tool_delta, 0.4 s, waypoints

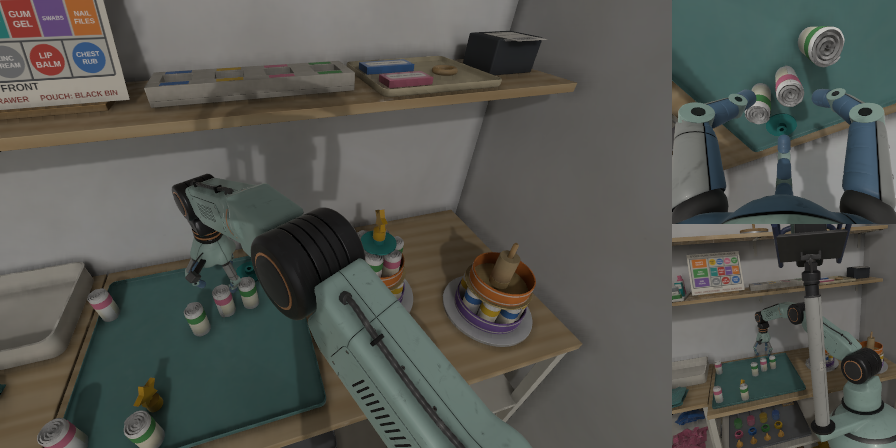R -282 586 519, -7 100 6, -78 -10 61, 72, tips 0 -44 146, 38 22 146, -38 22 146. Base. Camera 729, 0 63 78, 100 0 0

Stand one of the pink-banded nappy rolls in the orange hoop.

R506511515500500499501t500500500i501501500m499500500
